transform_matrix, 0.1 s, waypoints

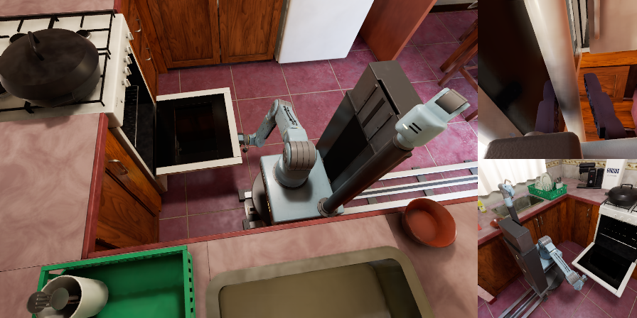R 300 -385 291, 98 0 22, 22 0 -98, 27. Camera 394 437 1626, -9 -45 -89, -99 15 2
matrix: -0.004 0.218 0.976 0.300 -1.000 0.002 -0.004 -0.385 -0.003 -0.976 0.218 0.291; gripper: 0.027

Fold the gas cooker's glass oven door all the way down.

matrix: 0.000 0.209 0.978 0.296 -1.000 0.002 -0.001 -0.387 -0.002 -0.978 0.209 0.295; gripper: 0.036
